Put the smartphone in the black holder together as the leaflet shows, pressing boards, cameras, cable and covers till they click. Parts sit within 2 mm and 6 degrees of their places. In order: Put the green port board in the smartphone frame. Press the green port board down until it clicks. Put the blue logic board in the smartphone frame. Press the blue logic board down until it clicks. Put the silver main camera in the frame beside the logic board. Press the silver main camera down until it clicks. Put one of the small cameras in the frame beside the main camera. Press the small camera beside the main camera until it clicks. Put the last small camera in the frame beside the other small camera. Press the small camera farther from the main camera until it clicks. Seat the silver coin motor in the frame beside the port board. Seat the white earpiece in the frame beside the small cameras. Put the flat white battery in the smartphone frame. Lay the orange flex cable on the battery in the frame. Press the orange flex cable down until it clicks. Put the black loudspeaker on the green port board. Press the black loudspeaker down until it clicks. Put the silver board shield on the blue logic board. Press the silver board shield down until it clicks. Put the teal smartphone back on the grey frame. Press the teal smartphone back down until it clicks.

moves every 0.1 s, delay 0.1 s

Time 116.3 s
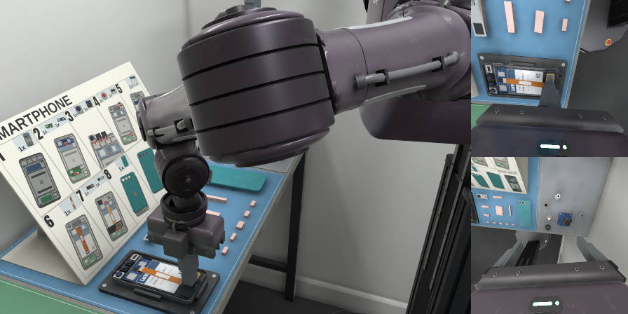C529 R516548502500600500516500599110e590473524 L487633378500600500593500464000e511528318

L500505500
L501507499
L501509499
L501509499
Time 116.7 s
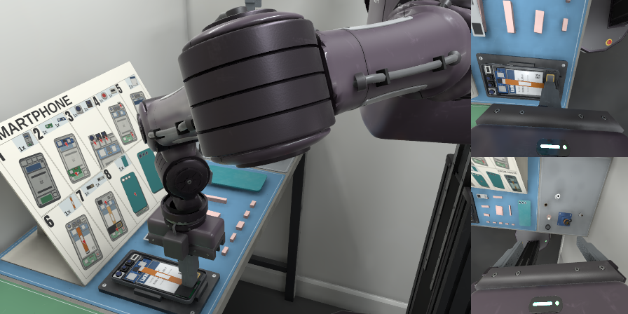C529 R516548503500600500516500599110e590473524 L487634378499600500593501464000e511528318

hold
hold
L501502499
L500495501500500499533
L495488507
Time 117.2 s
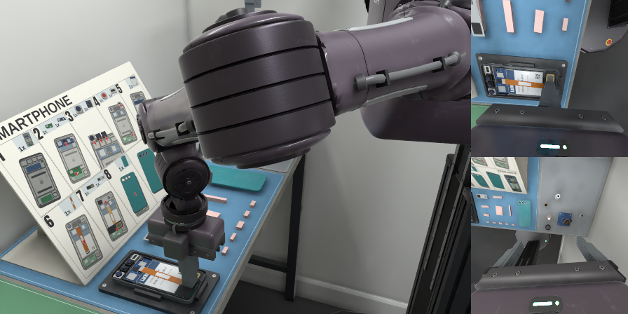C529 R516548503500600500516500599110e590473524 L487634378500600500593500464000e511528319

L490483515500499501500
L484486524500498501500
L478491531
L475496535500499500500
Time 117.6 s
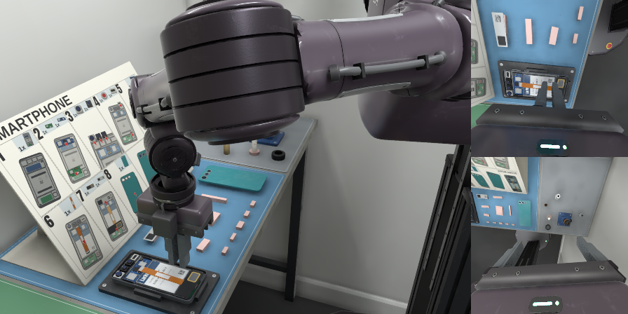C529 R516548502500600500516500599110e590473524 L481628386500600500594500466016e507526324

L475499535e479499539
L476501534500499500500e482500538
L477503532501498500500e485503538
L481506527e489506531
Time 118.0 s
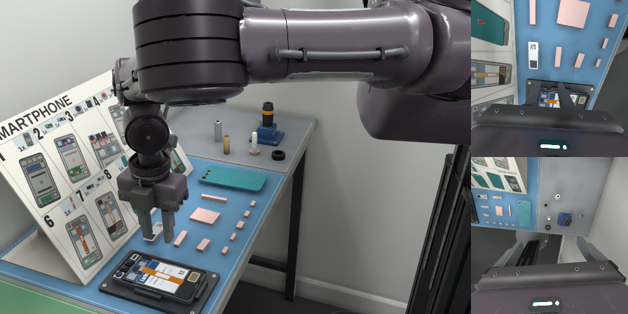C529 R516548503500600500516500599110e590474524 L470628402500600500595499468033e498526340

L486507519500500501500
L492506511
L496505505
L499503501
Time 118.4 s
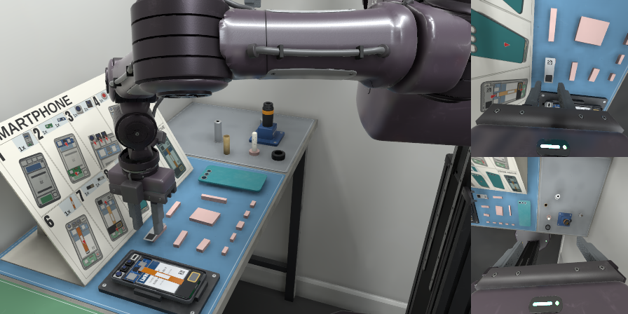C529 R516548503500600500516500599110e590474524 L464631410500600500595500468033e495528351

hold
L501500499
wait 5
L501499498
hold
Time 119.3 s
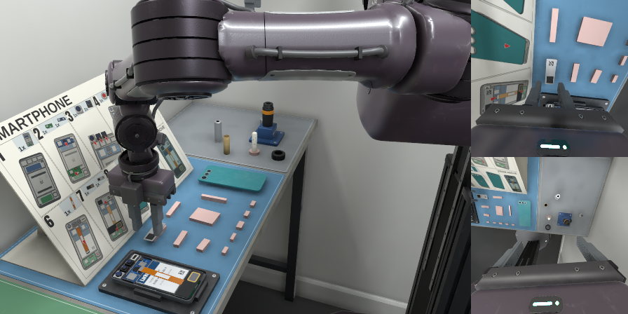C529 R516548503500600500516500599110e590474524 L464632410500600500595500468033e495529352

hold
hold
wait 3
L501505499
L501511499
